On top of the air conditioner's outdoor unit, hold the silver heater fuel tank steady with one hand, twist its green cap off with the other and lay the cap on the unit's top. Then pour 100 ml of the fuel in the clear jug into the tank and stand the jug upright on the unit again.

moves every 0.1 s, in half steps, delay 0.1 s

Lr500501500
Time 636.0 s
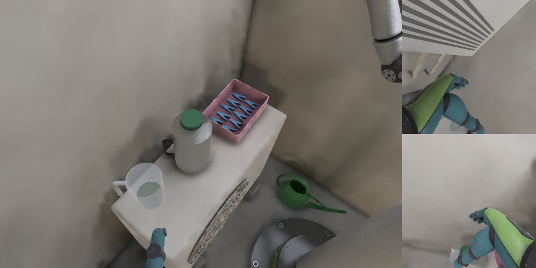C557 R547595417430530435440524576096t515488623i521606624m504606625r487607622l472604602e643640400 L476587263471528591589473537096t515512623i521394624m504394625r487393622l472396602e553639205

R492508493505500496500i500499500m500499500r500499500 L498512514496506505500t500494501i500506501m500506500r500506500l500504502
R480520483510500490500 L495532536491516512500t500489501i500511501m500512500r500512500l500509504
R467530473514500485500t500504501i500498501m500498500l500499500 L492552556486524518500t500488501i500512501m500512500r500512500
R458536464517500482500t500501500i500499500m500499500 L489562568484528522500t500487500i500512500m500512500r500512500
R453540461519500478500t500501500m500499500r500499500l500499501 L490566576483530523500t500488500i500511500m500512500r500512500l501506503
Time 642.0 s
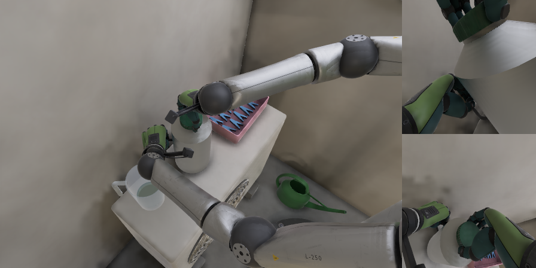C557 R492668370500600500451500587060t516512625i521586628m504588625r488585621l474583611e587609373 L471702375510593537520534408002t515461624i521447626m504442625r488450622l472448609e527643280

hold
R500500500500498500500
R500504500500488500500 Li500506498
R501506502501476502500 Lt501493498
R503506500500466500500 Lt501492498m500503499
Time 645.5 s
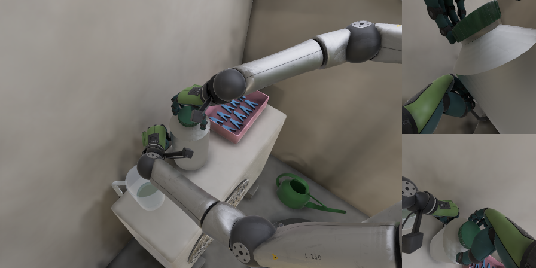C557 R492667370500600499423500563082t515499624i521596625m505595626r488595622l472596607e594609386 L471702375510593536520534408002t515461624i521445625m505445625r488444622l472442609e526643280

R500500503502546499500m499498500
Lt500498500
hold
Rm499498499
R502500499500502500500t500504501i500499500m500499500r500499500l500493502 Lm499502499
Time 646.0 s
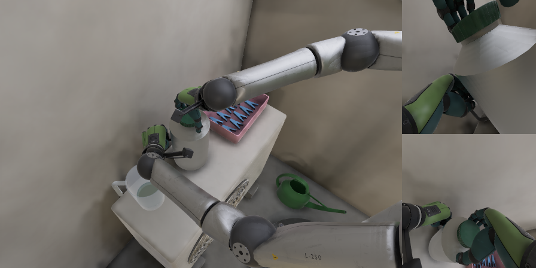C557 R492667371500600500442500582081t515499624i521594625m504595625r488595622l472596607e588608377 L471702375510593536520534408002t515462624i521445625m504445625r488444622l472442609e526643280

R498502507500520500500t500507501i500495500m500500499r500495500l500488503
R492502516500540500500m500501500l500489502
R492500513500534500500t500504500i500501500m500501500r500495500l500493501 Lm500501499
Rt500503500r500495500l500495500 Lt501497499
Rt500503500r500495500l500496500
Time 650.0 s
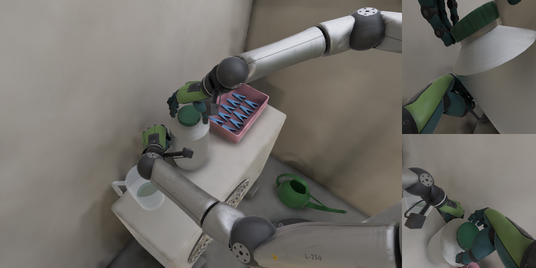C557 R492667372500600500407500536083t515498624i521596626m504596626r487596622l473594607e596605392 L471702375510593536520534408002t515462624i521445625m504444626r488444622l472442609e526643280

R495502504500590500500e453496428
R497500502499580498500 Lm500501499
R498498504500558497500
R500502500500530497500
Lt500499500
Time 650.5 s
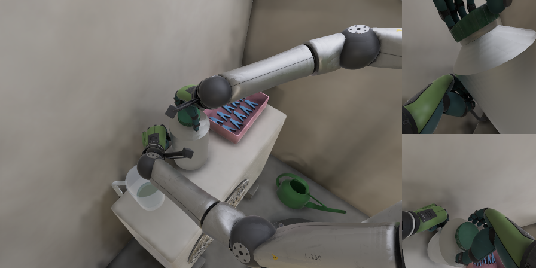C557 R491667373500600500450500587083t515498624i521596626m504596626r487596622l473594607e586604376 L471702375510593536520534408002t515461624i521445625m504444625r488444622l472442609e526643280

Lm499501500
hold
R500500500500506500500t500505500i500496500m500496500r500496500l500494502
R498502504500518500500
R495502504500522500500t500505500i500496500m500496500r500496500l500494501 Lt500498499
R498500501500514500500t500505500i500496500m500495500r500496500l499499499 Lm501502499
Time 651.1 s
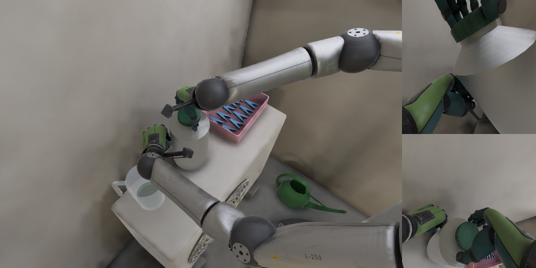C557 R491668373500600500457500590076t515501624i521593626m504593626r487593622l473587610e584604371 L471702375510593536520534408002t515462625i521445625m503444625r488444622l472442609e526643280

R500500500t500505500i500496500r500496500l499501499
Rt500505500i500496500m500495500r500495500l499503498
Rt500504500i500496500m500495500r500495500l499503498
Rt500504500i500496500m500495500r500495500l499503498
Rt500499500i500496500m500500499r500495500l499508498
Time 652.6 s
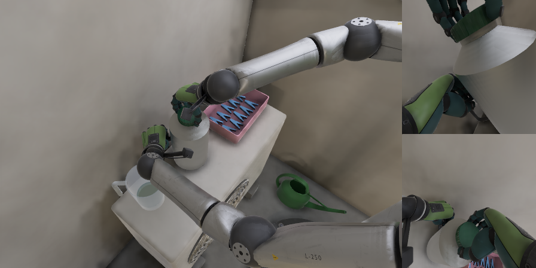C557 R491668373501600500421500561059t516510625i521584626m503586626r487580621l473587609e591605385 L471702375510593536520534408002t515462624i521445625m504445625r488444622l472442609e526643280

R506498498498416501500t499526495l500499500e531498541
R504498499498418501500e519494528
R503498500500424503500e510496513
R503498500500430503500t499526496m501490498l500499500e501500502
R504498502500432500500e492506486
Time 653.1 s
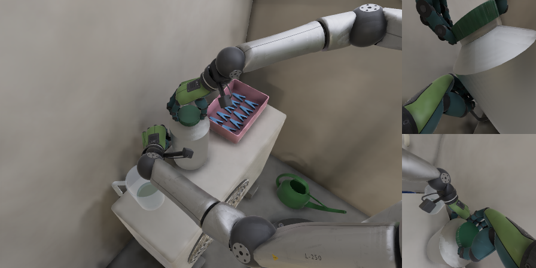C557 R492668373500600500401500490059t516510624i521584625m503586626r487580622l473586609e598604394 L471702375510593536520534408002t515462624i521445625m504445625r488444622l472442609e527643280

R504498502500432500500 Lm500500499
R504500502500434500500
R502502503500440500500 Lt500499500
R501500502500452500500
R503496500
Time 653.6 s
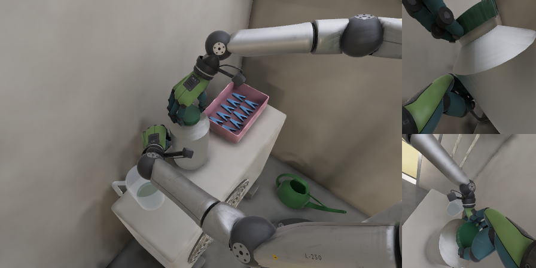C557 R493667373500600499424500435059t515510624i521583625m504585625r487580622l473585609e591605385 L471702375510593536520534408002t515462624i521445625m504445625r488444622l472442609e527643280

R502492499503494500500
R501490502 Lm500500501
R498486501 Lt501498499
R500482503500500500500
R500484500
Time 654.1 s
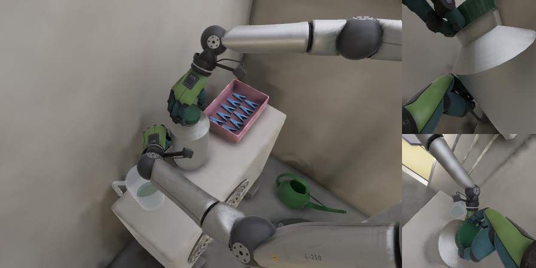C557 R493665373500600500432500427059t515510624i521583625m504585625r487580622l473585609e589603382 L471702375510593536520534408002t515462624i521445625m504444626r488444622l472442609e526643280

hold
Lt500499500
hold
hold
R508478504500504500500e516488531 Lt500505500i500494500m500495499r500495500l501495500
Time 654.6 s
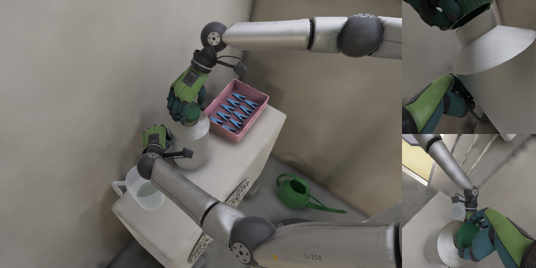C557 R493663373500600500432500427058t515510624i521582625m504585625r487580622l473585609e589602383 L471702375510593536520534408002t515462624i521445625m504444626r488444622l472442609e526643280

R519462508500512500500e534484562 Lt500512499i500489500m500489499r500489500l499490500
R538472517500522500500t501527496i499488499l500499500e558492584 Lt500518499i500484500m500488499r500484500l500489500
R553494517499530498500 Lt500514500i500487500m500487500l499487500
R560502520497534500500 Lr500492500l501491500
R562506518498536501500
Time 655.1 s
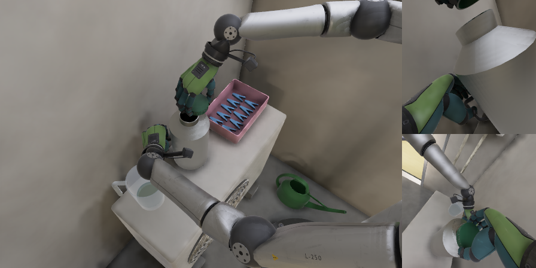C557 R499658375500600501424501436058t515510624i521582625m504585625r487580622l473584609e601600399 L471702375510593536520534408027t515475624i521432625m504433625r488431622l472432609e526643280

R560512517500536500500
R561518514499536498500
R559536508497536500500
R556554501497534500500 L499498498
R549574488499530498500e534528509 L498488494
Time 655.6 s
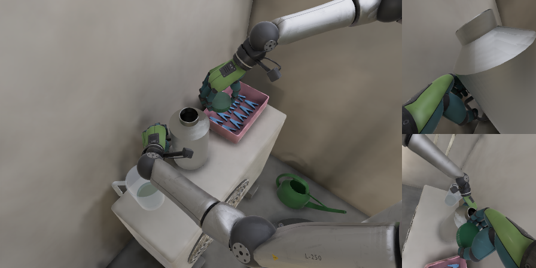C557 R517663380500600500405500468058t515510624i521582625m504585625r487580622l473584609e619600414 L471702375510593536520534408038t515480624i521427625m504427625r488426622l473425609e526643280

R538588481499526498500e522542496 L497474490
R526594475500520500500e514558485 L495458484
R519598473500518500500e509566476 L493446478502498499500
R517598470500516500500e504568469 L493440465503488498500
R515598471500514500500 L499440458505480496500
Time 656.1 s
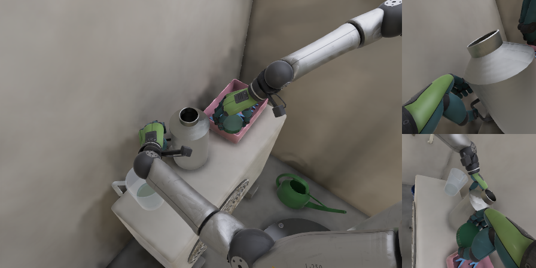C557 R527686375500600500400500490058t515510624i521582625m504585625r487580622l473584609e625613412 L470694372510593537520534408038t515480624i521427625m504427625r488426622l473425609e525644272

R514596472500512500500 L506460458508472494500
R514598472500512500500 L509480463508466491500
R512596476500510500500 L512492463508464491500
R508590484500508500500e499550456 L513492465510462493500
R504574492e496534465 L513494465510462493500
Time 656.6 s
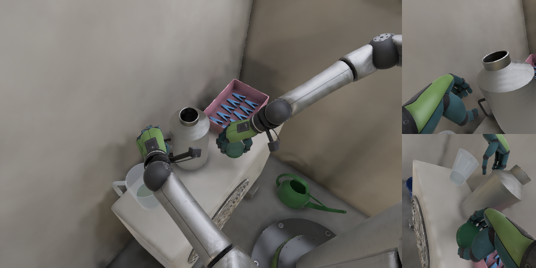C557 R531712367501600499400501502058t515510624i521582625m504585625r487580622l473584609e627631401 L471684361505590544546537419038t515480624i521427625m504427625r488426622l473425609e530648253

R502554499t500520498i499491500m501493499r500497500l500499500e495522474 L515494466510464490500
R501536502503500500500t500507500i500497500m500497500r500499500e497516482 L515494466510464490500
R500522500t500499500i500501500m500501500r500501500l500501500e499510488 L515494466508464491500
R500510500t500499500l500503500e501504494 L515494466507462492500e598542524
Rt500499500i500502500m500502500r500502500l500503500e502502499 L513494465507462492500t500503500i500496500m500497500r500497500l500496500
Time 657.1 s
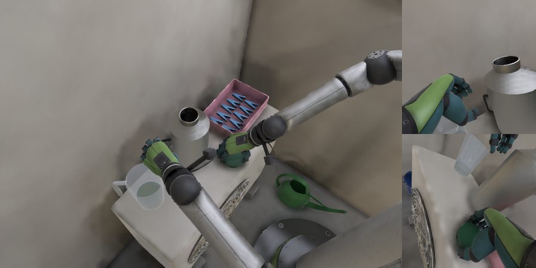C557 R531726366500600500400500503061t515509625i521583625m504586625r487580622l473583609e625637394 L475682352495585552573539444038t515480624i521427625m504427625r488426622l473425609e549658248

Rt500498500i500503500m500503500r500503500 L513496465508462491500t500509500i500491500m500491500r500491500l500493500e585526523
Rt500494500i500506500m500506500r500508500l500505499 L515494466508464491500t500514500i500486500m500486500r500487500l500486499e568516511
Rt500488499i500511500m500513500r500514500l500510497 L515494466508464491500t500517500i500483500m500483500r500484500l500485498e561512511
Rt500487499i500509500m500514500 L516494468507464492500t500518500i500486500m500482500r500483500l500485496e560510513
R500488500t500492500m501512500 L514494469508464494500t500516500i500486500m500482500r500482500l500487495e556506515
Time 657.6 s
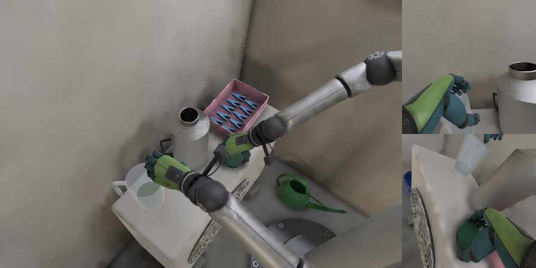C557 R531726366500600500400500503073t515503624i521590625m504592625r487589622l472591608e625637394 L478680342483582555590535476065t515493624i521413625m504413625r487413622l472410609e570665253

R500468500t500499500m501508500 L514492469510464493500t500513499i500489500m500487500r500489500l500491495e552504516
R503444500498504501500t500503500m500498500l500501500 L515494466508462491500r500492499l500493496e546502515
R507434500495508504500t500503500m500493500 L512494466508462491500i500495499e541502514
R518446494490520510500m500492500 L513496468508464491500l499496498e535500513
R527464492484534515500 L511498469510464493500t500501500e530500510
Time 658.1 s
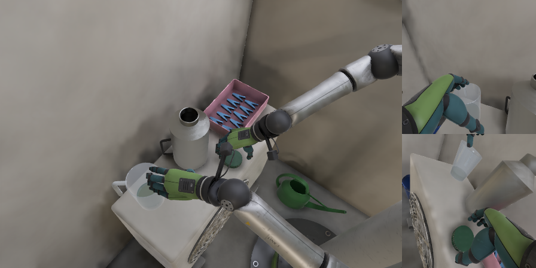C557 R532716366499600499400499506085t516498624i521595625m504600625r487596622l472597606e629635399 L481678333470579554595529511096t515511623i521396625m504394625r487394622l473398603e584666256

R533478490480542517500 L510506470512464493500e524498505
R533484490480542517500 L505516474514466495500e518498501
R534488489480542517500 L500530477518468497500e515498496
R534490489480542517500 L497540480522468499500e511498494
R533490487482542519500 L493552480526470501500e506500491
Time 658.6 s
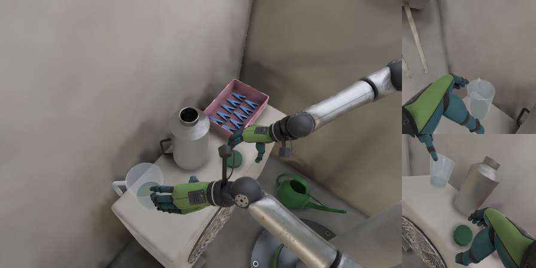C557 R539708363480597486410488542083t515498624i521596625m504596625r487596622l472597606e647646395 L482681325457574552587519544096t515512623i522394624m504394625r487393621l472395602e590666257

R533490490482542519500 L490560483527474502500e500500490
R534490489480542517500e556536448 L486568485528474504500e494500492
R533490487480542517500e550532447 L488568487530476503500e488500497
R529490488485538516500e541526449 L489558488525478503500e484502499
R523492490487530512500e533522455 L490548490521482504500e482502499
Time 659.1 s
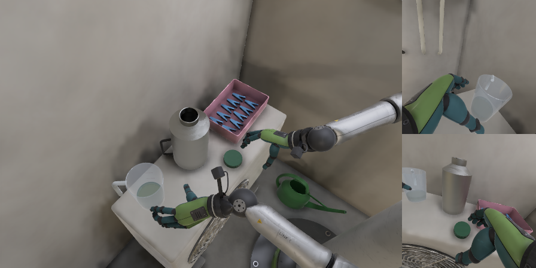C557 R547705360458589481436486576083t515498624i521596625m504596625r487596622l472597606e663656382 L479696321443560556573506568096t515512623i522394624m504394625r487393621l472395602e590666255

R514496495493516508500e519512473 L494528495512490503500e489500498
hold
hold
R499500498500500500500
hold
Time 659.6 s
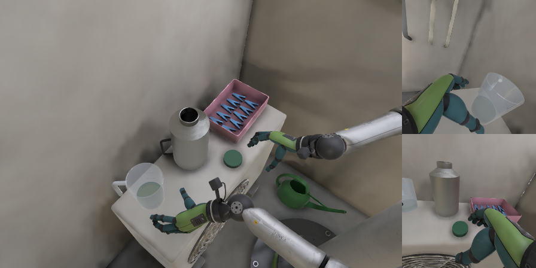C557 R550703359450585483449487585083t515498624i521596625m504596625r487596622l472597606e668659375 L477703319437553557567500574096t515512623i522394624m504394625r487393621l472395602e587666255

R500500500 Lt500503499i500496498m500498499
Lt499511495i500487493m500491495r500495498l500498499
Lt499518490i500478487m500487492r500491495l499493495
Lt502519486i500480486m500481486r500482488l498485488
Lt502514489i500485487m500487490r500481486l498484485
